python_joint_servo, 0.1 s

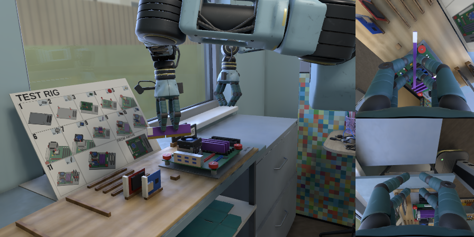R joints 99 61 -103 95 -80 80 33, 498 -296 136, 0 13 -99, -100 2 0, 17, tips 19 -17 131, 19 16 132, -19 17 131, -19 -17 131. L joints 102 29 -107 89 -78 86 15, 487 129 139, -9 9 -99, 74 -66 -13, 0, tips 19 8 130, 19 -8 131, -19 -8 131, -19 8 131. Torso joints 678. Base. Camera -4 783 342, 56 -80 -22, -82 -56 -5
right.servo_j([1.722, 1.073, -1.795, 1.652, -1.394, 1.401, 0.577])
right.gripper.move(0.017)
right.move_thumb(0.019, -0.017, 0.131)
right.move_index(0.019, 0.016, 0.132)
right.move_middle(-0.019, 0.017, 0.131)
right.move_ring(-0.019, -0.017, 0.131)
left.servo_j([1.783, 0.513, -1.871, 1.560, -1.356, 1.502, 0.264])
left.gripper.move(0.000)
left.move_thumb(0.019, 0.008, 0.130)
left.move_index(0.019, -0.008, 0.131)
left.move_middle(-0.019, -0.008, 0.131)
left.move_ring(-0.019, 0.008, 0.131)
torso.move(0.678)
base.move(0.000, 0.000, 0.000)

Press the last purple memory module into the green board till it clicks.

right.servo_j([1.721, 1.073, -1.795, 1.652, -1.394, 1.400, 0.577])
right.move_thumb(0.018, -0.016, 0.131)
right.move_index(0.019, 0.016, 0.131)
right.move_middle(-0.019, 0.018, 0.131)
left.servo_j([1.778, 0.302, -1.857, 1.521, -1.343, 1.538, 0.091])
left.move_thumb(0.019, -0.016, 0.115)
left.move_index(0.019, 0.026, 0.105)
left.move_middle(-0.019, 0.026, 0.105)
left.move_ring(-0.019, -0.026, 0.106)
